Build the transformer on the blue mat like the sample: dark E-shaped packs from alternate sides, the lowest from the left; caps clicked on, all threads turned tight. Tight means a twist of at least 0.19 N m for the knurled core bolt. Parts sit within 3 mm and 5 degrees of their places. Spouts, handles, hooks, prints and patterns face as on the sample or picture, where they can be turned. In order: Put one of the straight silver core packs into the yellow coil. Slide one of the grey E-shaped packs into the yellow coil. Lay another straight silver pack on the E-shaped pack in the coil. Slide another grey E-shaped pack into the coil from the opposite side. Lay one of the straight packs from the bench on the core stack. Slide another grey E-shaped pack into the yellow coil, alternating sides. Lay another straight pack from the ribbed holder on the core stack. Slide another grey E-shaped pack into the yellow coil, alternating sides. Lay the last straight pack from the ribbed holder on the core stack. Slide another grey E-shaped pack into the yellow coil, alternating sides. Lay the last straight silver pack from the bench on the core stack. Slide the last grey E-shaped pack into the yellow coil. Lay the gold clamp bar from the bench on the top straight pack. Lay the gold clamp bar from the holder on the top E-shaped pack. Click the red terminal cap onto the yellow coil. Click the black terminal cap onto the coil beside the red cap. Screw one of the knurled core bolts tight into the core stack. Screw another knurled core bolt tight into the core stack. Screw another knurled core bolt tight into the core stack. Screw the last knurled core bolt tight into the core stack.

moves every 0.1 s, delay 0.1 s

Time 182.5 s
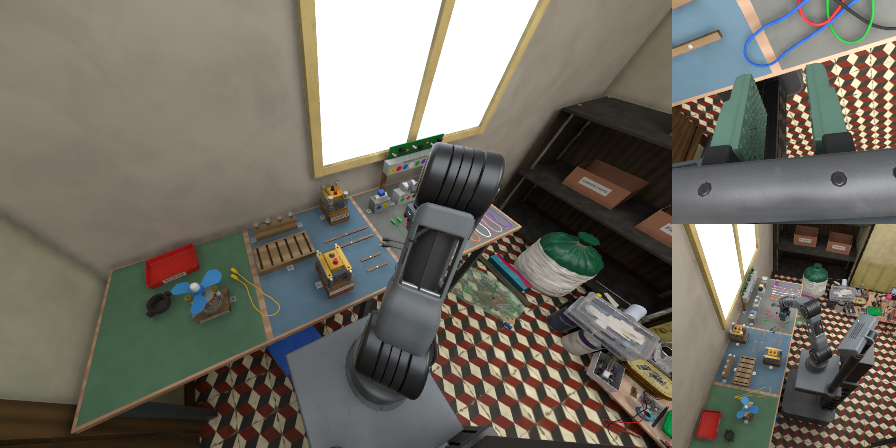C548 R570650382499600500596500528030e544548317

R529529534501495499500
R529529535501495499500
R529529535500495500500
R529529534500495500500
R528527532501495499500
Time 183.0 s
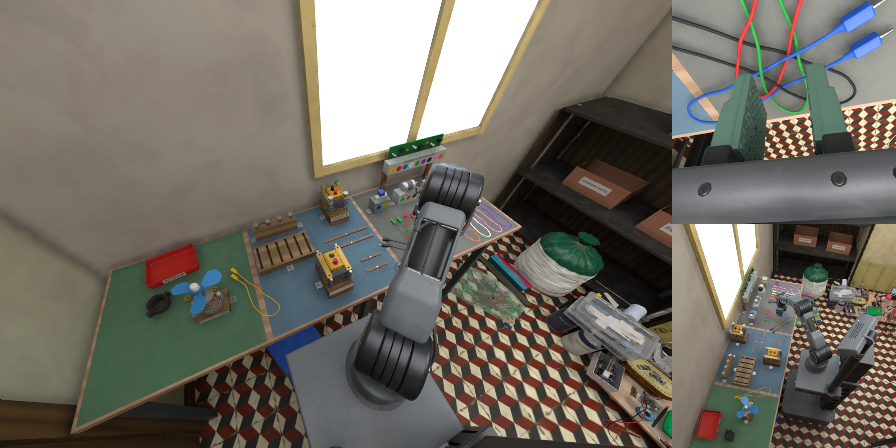C548 R585665400499600500593501537030e554568334

R525525530501495499500
R519519523
R513513516501498500500
R507506508
hold
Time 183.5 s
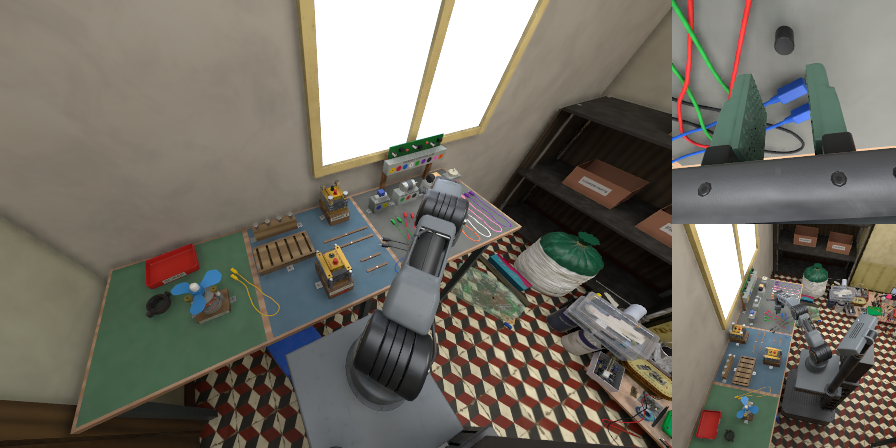C548 R596676412500600500591500543030e561590343

hold
hold
R498505504500499499491
R497511507
R496517508
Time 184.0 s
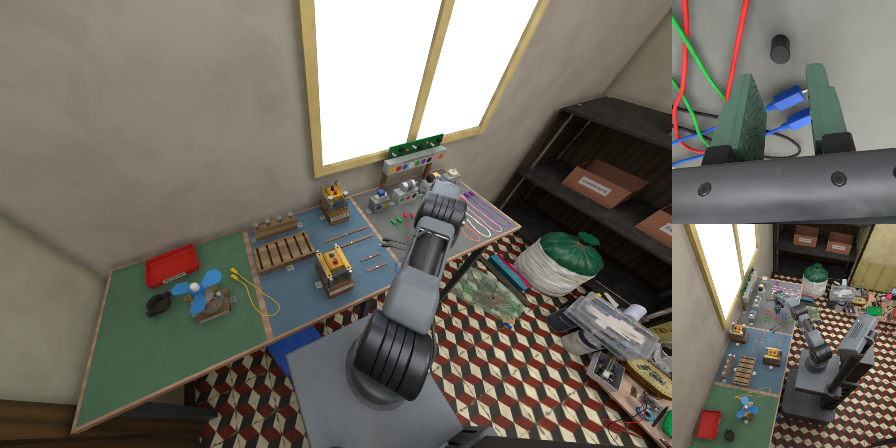C548 R595677414501600501590499543030e561593343

R497519507
R498517504
R499513502
R500507500
hold
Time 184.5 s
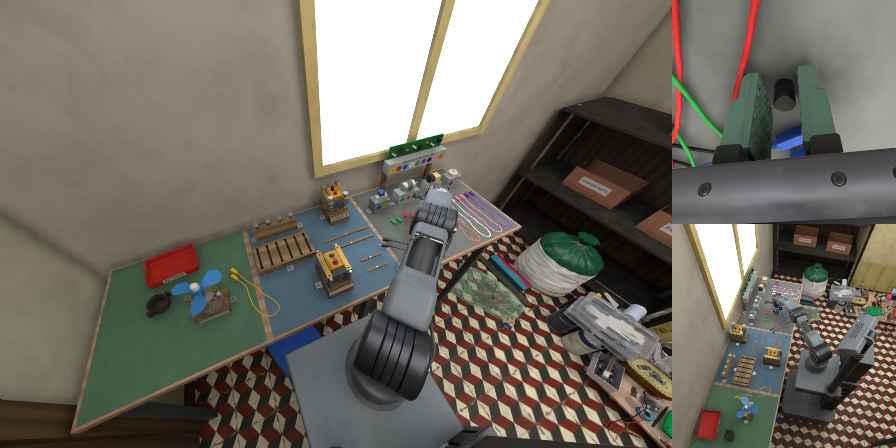C548 R594686416501600501590499543021e560601346

hold
hold
R500500500500500500479
hold
hold
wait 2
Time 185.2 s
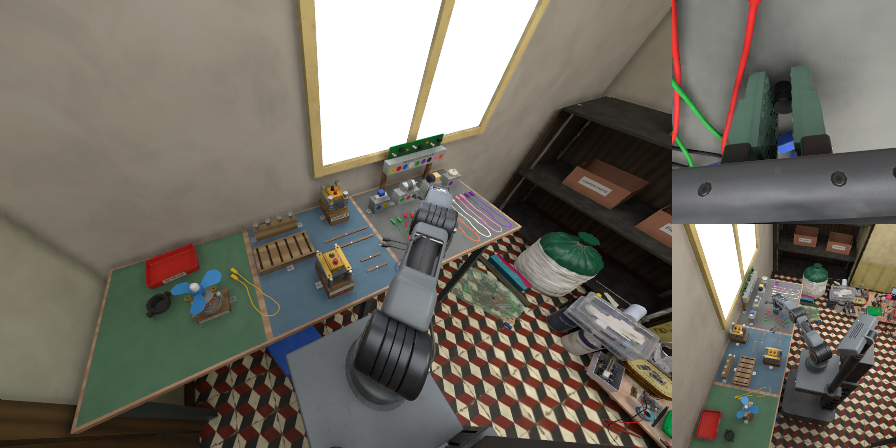C548 R594686416501600501590499543013e560602346

hold
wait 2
R499490500
R496480498
R484474491
R471476482
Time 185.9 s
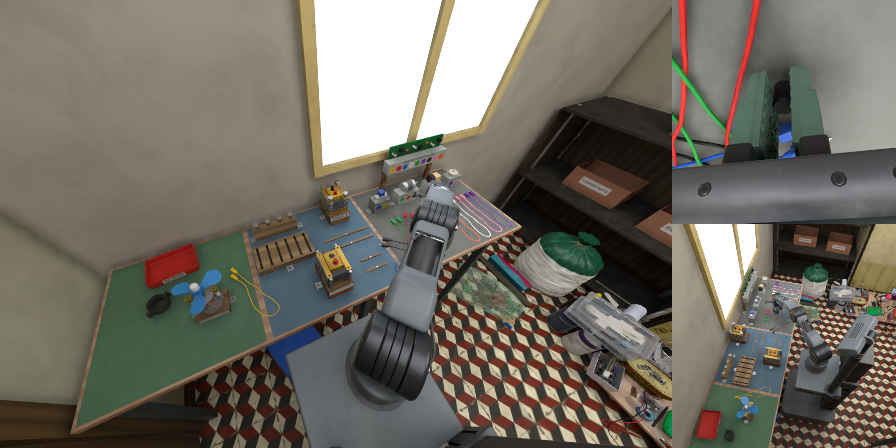C548 R594682416501600501590499543012e560598345

R460478475
R456481472
R454483471
R454484471
R454484471
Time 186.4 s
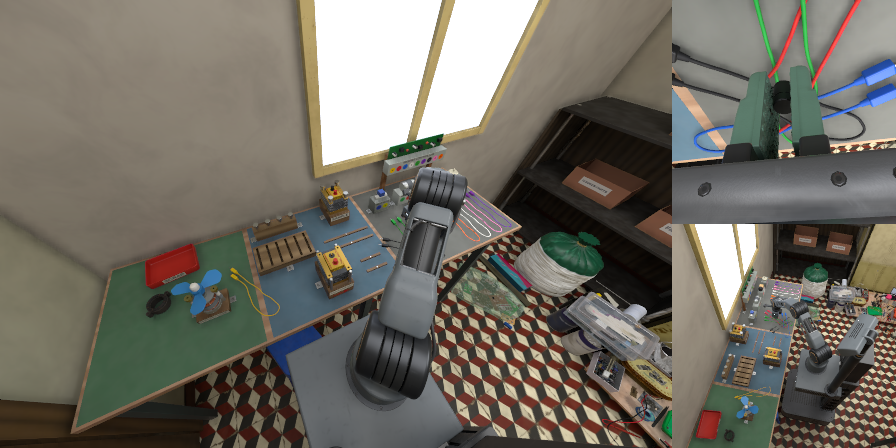C548 R574671403501600501590498543012e550571338

R454484472
R454484472
R454484472
R454483472
R454483472
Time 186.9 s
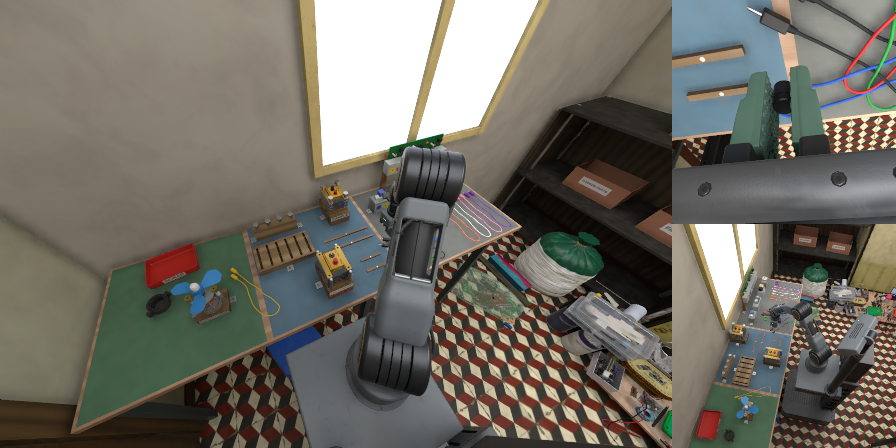C548 R550662387501600501590499543012e537554327

R454484472
R454484472
R454484472
R454484472
R454484472
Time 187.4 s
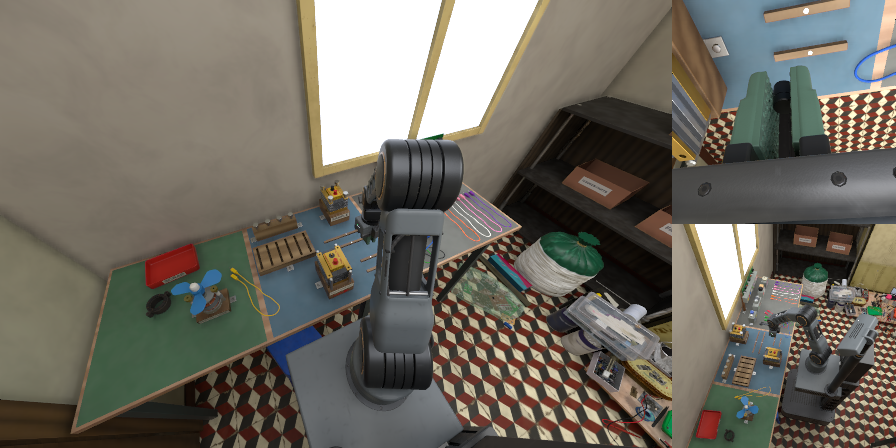C548 R526653372501600501590499543012e526543312

R454484473
R456485474
R459488475
R468494481
R478500488
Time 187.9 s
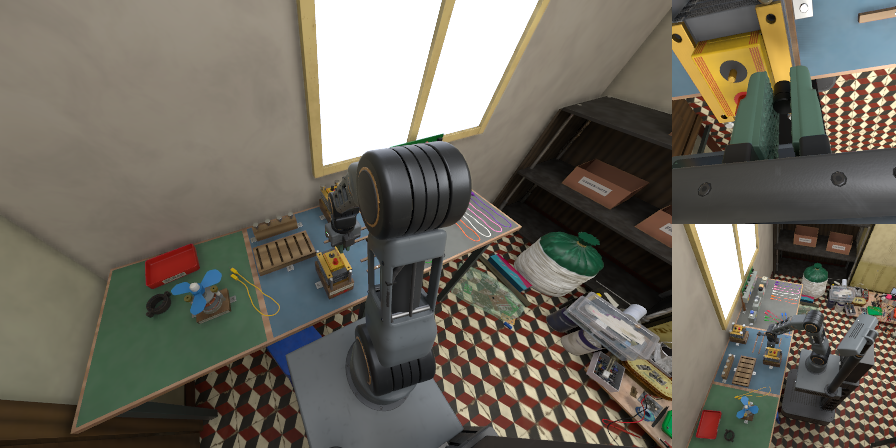C548 R503646357501600501590499543012e520537298

R489502494
hold
hold
R500500501
hold
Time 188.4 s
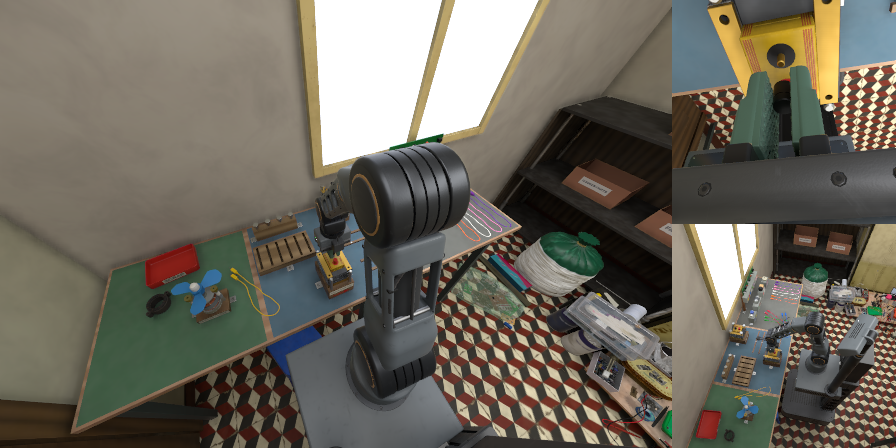C548 R497646353500600501590499543012e518537296

hold
R499504503
R497508505
R497509505
R498508503500501500500
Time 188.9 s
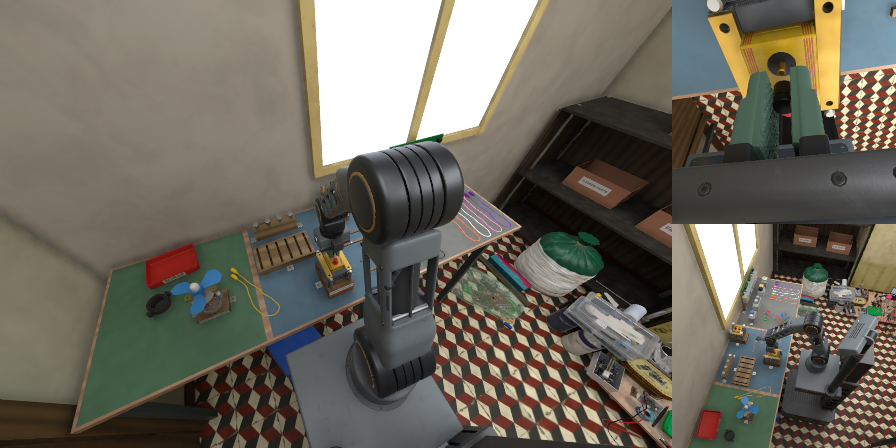C548 R496648354500600501590499543012e517537299

R499507501
R500506501
hold
hold
hold
